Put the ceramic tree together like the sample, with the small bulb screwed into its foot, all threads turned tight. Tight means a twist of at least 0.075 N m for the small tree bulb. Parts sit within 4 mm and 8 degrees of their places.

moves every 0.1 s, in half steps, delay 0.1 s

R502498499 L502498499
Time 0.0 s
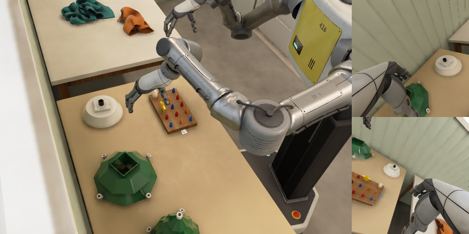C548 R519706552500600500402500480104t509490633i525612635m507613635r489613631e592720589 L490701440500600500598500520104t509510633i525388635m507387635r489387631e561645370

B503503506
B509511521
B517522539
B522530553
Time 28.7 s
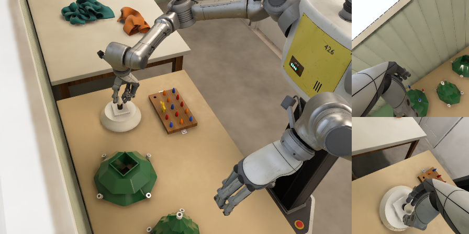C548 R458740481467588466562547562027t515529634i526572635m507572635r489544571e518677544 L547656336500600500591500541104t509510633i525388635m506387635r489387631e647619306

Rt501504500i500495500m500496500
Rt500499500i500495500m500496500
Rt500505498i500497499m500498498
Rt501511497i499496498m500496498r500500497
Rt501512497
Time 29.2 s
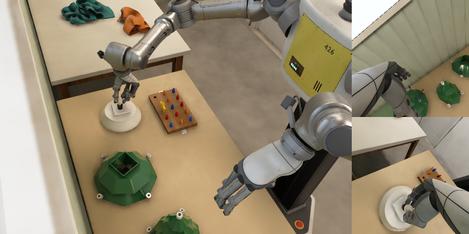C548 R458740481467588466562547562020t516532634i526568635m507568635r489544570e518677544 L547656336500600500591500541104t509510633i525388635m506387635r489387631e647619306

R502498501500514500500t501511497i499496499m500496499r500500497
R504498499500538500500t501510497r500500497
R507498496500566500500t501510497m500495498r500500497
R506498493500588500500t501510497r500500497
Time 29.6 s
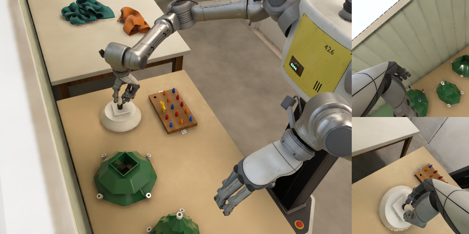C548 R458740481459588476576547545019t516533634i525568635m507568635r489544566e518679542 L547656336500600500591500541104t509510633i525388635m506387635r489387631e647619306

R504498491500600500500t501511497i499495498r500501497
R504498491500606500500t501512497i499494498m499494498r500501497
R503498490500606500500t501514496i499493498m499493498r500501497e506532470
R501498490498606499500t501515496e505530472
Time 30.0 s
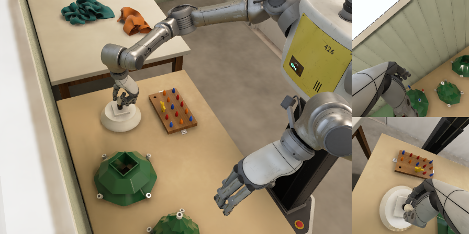C548 R458740480454588510586547481018t516533634i526568635m506567635r489545562e519684538 L547656336500600500591500541104t509510633i525388635m506387635r489387631e647619306

R498498491498606499500t501515496r500501498
R496498491499606502500t501515496
R496500493499606502500t501515495r500502499
R493500494500606500500t501513496i499494498m500495498
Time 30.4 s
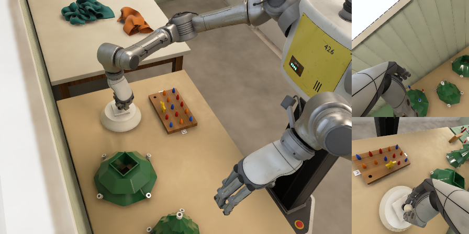C548 R458740480474588539549547426018t516533634i526567635m506566635r489546560e520689534 L547656336500600500591500541104t509510633i525388635m506387635r489387631e647619306

R493498496500606500500t501515495
R492498498499606502500t501515496
R492498500499606502500t501516496
R491498502500606500500t501515496
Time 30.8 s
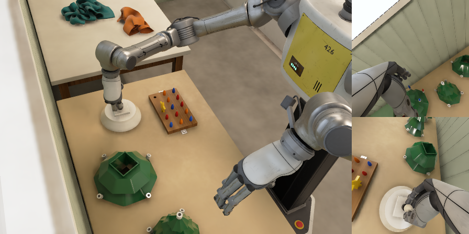C548 R458741480509589545484546413018t516533634i526567635m506566635r489547560e522693532 L547656336500600500591500541104t509510633i525388635m506387635r489387631e647619306

R491498504502606501500t501516496
R493498504501606502500t501516495
R494498507501604502500t501516495
R496500507502604501500t501516495
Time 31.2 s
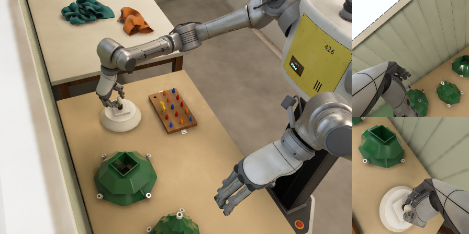C548 R457741480539588526428547449018t516533634i526567635m506566635r489547560e526699530 L547656336500600500591500541104t509510633i525388635m506387635r489387631e647619306

R496500507502594501500t501516495
R498498506502576501500t500516495
R499498504502548501500t500516495
R499498502500520500500t500516495
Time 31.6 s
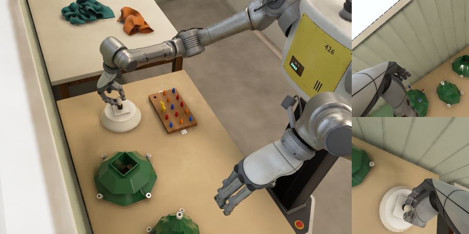C548 R457741481547588502412547494018t516532634i526566635m506566635r489547560e528703528 L547656336500600500591500541104t509510633i525388635m506387635r489387631e647619306

Rt500516495
Rt500516495
Rt500516495i499496499
R500498500502496501500t500508498i500498499m500498499
R501498498502492501500t500499500i501500500m500501500
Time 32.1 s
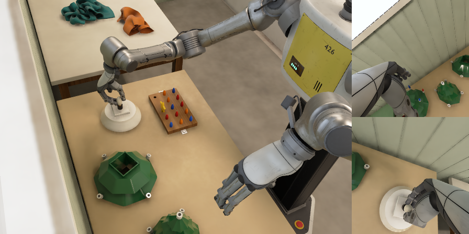C548 R457741481547588502412547496018t516532634i526566635m506566635r489547560e528703527 L547656336500600500591500541104t509510633i525388635m506387635r489387631e647619306

R501498498500476500500i500501500
R501498496500456500500m500501500
R503498495499434502500t500500499i499502500m500501500
R506498493499412502500t500499500i500502500m500502500
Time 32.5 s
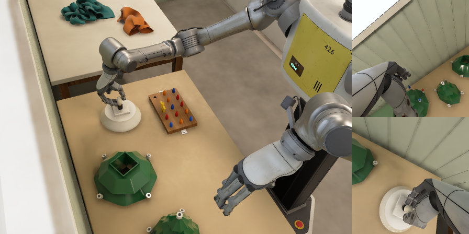C548 R457741480544588515417547471022t515529634i526567635m506567635r489547560e527701529 L547656336500600500591500541104t509510633i525388635m506387635r489387631e647619306

R507496496500398500500t499496499i500505500m500507500r500499501
R507496496500394500500i500505501r500498505
R509498496498394499500t500498500i500505501r500497507
R511498497498394499500r500497507
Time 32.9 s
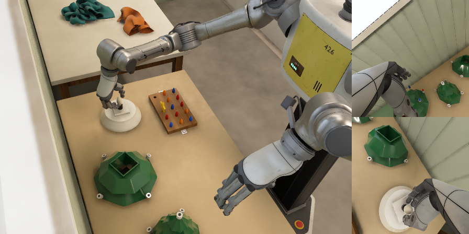C548 R457741479522588541458547422032t515526634i525573635m506574635r489545565e523695531 L547656336500600500591500541104t509510633i525388635m506387635r489387631e647619306

R512498501500394500500r500499506
R512496501500394500500t500501500
R512496503498396499500
R511498505498396499500r500500501
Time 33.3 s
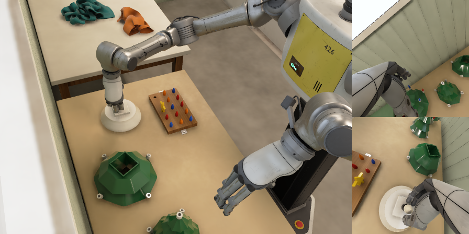C548 R458741479487588545523547415032t515527634i526574636m506574635r489544570e521690534 L547656336500600500591500541104t509510633i525388635m506387635r489387631e647619306

R511498507500396500500
R510498509500394500500
R508498510500394500500
R505498512500396500500
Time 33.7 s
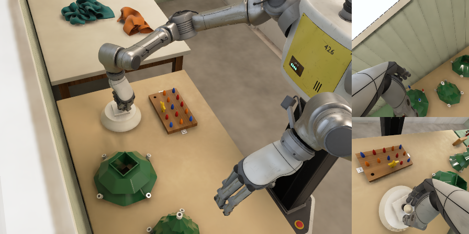C548 R458741480459588523576547455031t515527634i526574636m506574635r489544571e519686537 L547656336500600500591500541104t509510633i525388635m506387635r489387631e647619306

R503498511500396500500
R503498511501396498500
R501498511502396501500
R499498510500396500500
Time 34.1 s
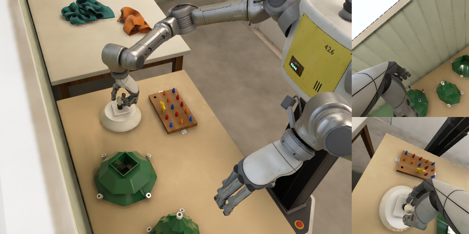C548 R458741481454588489586547519031t515527634i526574636m506574635r489544571e518680541 L547656336500600500591500541104t509510633i525388635m506387635r489387631e647619306

R497498510500406500500
R498498508500426500500
R499500504500452500500
hold
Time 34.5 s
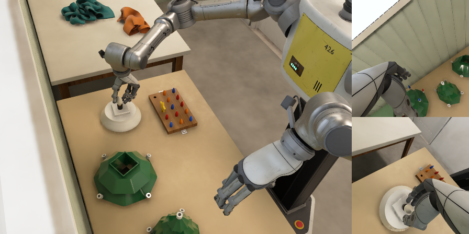C548 R458741481466588467563547561031t515527634i526574636m506574635r489544571e518677544 L547656336500600500591500541104t509510633i525388635m506387635r489387631e647619306

hold
Ri500499500m501501501
Rt501503500i500496500m501497500
Rt501507500i500494500m500494500
Rt501504500i500494500m500495500
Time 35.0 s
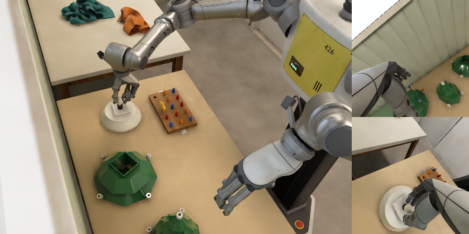C548 R458741481467588466562547562026t515529634i526571636m507572635r489544571e518677544 L547656336500600500591500541104t509510633i525388635m506387635r489387631e647619306

Rt501504500i500494500m500495500
Rt500498500i500499500m500495500
Rt500505499i499497499m500498499
Rt501510497i499495498m500497498r500500497
Rt501512497
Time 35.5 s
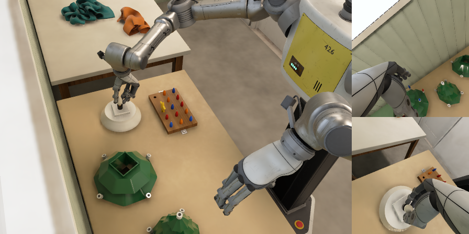C548 R458741481467588466563547562020t515531634i525568636m507568635r489544570e518677544 L547656336500600500591500541104t509510633i525388635m506387635r489387631e647619306

R502498499500514500500t501511497i499494498m500496498r500500497
R504496499500536500500t501510498r500500497
R505498495500564500500t501510498r500500497e501522480
R506498493500588500500t501510498r500500497
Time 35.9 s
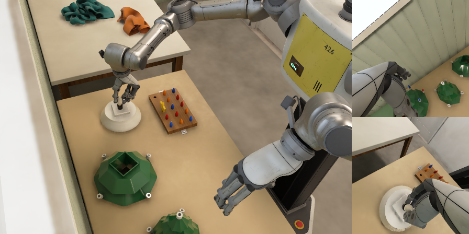C548 R458741481460588476576547545019t516533634i526568635m507568634r489544566e518679542 L547656336500600500591500541104t509510633i525388635m506387635r489387631e647619306

R504498491500602500500t501511497i499493498r500501497
R503498490500606500500t501512497m499495499r500501497
R503498490500606500500t501514496i499492498r500501497
R501498490500606500500t501514496i498491498m500494498
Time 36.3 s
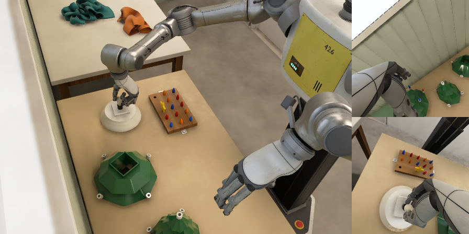C548 R458741480454588510586547481018t516533634i526568635m506567635r489545562e519684538 L547656336500600500591500541104t509510633i525388635m506387635r489387631e647619306

R498498491499606502500t501514496m500495498r500501498
R496498491499606502500t501514496i498491497
R494498492499606502500t501515496r500502499
R493498494498606501500t501515495
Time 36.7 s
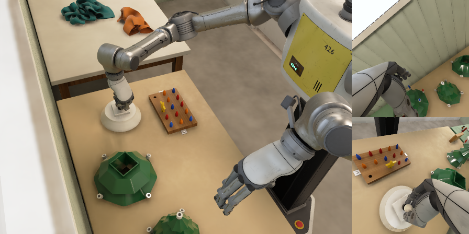C548 R458741480475588539549547426018t516533634i526567636m506567634r489546560e520688534 L547656336500600500591500541104t509510633i525388635m506387635r489387631e647619306

R493498496499606502500t501515495
R490498497500606500500t501515495e511526480
R490498499500606500500t501515496m500496499
R491498502499606502500t501515496
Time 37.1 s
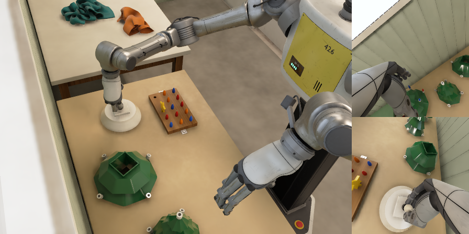C548 R457741480510588546484547413018t516532634i526567635m506566634r489547560e522693531 L547656336500600500591500541104t509510633i525388635m506387635r489387631e647619306

R493498504501606502500t501516496i499492498m500497499
R492498506501606502500t501516496
R494498507502604501500t501516496i499493498
R496498509500604500500t501516495
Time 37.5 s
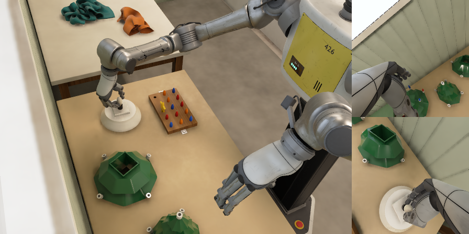C548 R457741480539588526428547449018t516532634i526566636m506566635r489547560e526699530 L547656336500600500591500541104t509510633i525388635m506387635r489387631e647619306

R496498509502594501500t501516495
R498498506502574501500t501516495
R499498504502548501500t501516495
R499498502t501516495
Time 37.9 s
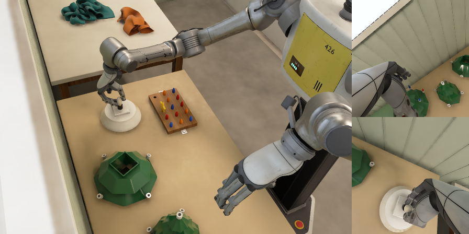C548 R457741480547588502412547494018t515532634i526566635m506566634r489547560e529703527 L547656336500600500591500541104t509510633i525388635m506387635r489387631e647619306

Rt501516495
Rt501516495
Rt501516495
R500498500500496500500t500508498i499497499m500499499
R500498500500492500500t500500501i500501500m500501500
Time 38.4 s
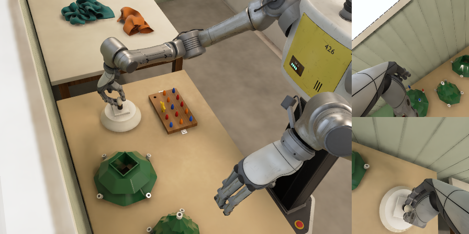C548 R457741480547588501412547496018t515532634i526566635m506566634r489547560e529704527 L547656336500600500591500541104t509510633i525388635m506387635r489387631e647619306

R501498498500476500500t500499500
R501498496502458501500i500501500
R503498495500434500500t500500499i500501500m500501500
R506498493500412500500t500500499i500502500m500502500
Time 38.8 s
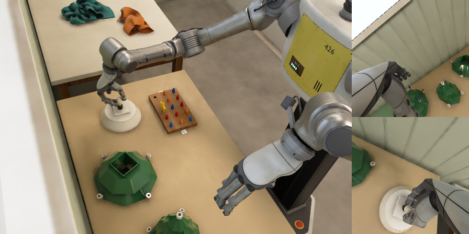C548 R457741480546588512415547478022t515529635i526567635m506567634r489547560e527701528 L547656336500600500591500541104t509510633i525388635m506387635r489387631e647619306

R507496496499398502500t499496499i500506500m500506500r500499501
R509496496499394502500i500507500m500506501r500498505
R509498496498394499500r500497507
R511498497498394499500t500500501r500497507
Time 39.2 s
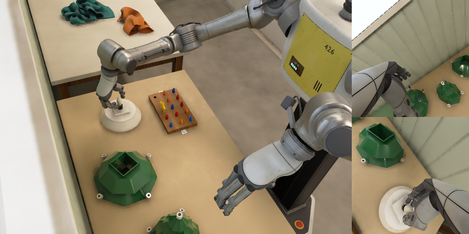C548 R457741480526588539451547427031t514526634i526573635m506573635r489545563e524695531 L547656336500600500591500541104t509510633i525388635m506387635r489387631e647619306

R512498501500394500500m500501500r500499506
R512496501500394500500t500502500
R512496503500396500500
R513498505499396498500r500500501
